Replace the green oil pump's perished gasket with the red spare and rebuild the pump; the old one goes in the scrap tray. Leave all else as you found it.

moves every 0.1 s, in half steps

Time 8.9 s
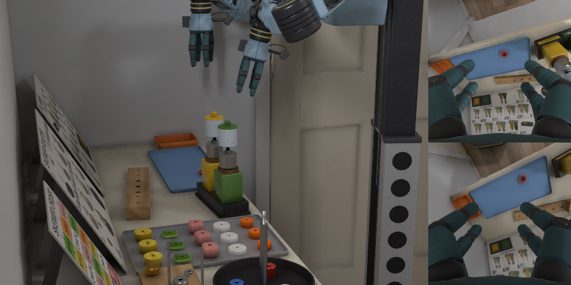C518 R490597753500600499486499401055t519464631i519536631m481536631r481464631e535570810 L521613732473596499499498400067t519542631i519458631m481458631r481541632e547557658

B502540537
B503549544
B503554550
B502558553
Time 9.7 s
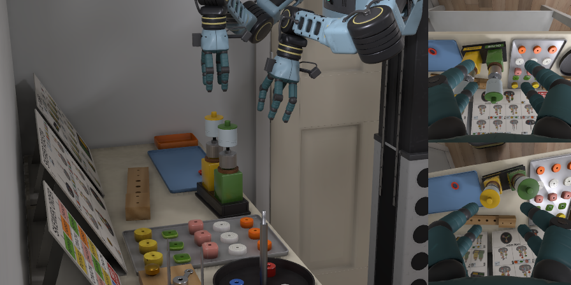C518 R501597674500600500514500401055t519464631i519536631m481536631r481464631e527570746 L536613663474596492527499404067t519542631i519458631m481458631r481541632e580557603

B503543540
B502534532
B502524522
B501512511
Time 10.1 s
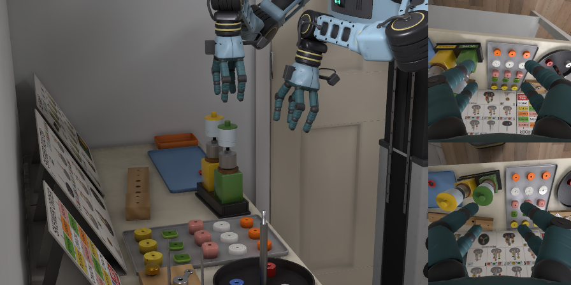C518 R508597653500600500522500403055t519464631i519536631m481536631r481464631e528570724 L544613644475596490535499406067t519542631i519458631m481458631r481541632e594557586

hold
hold
hold
hold
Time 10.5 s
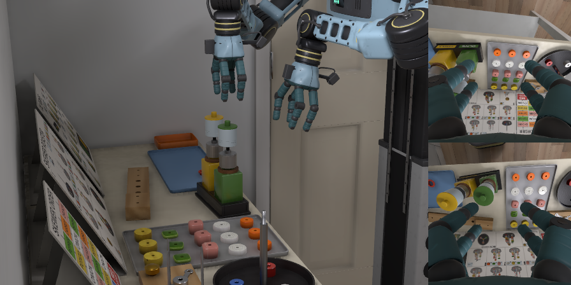C518 R507597654500600500522500403055t519464631i519536631m481536631r481464631e528570722 L543613646475596489535499406067t519542631i519458631m481458631r481541632e595557585

hold
hold
L502502504
Re489498503 L500508506e497510500
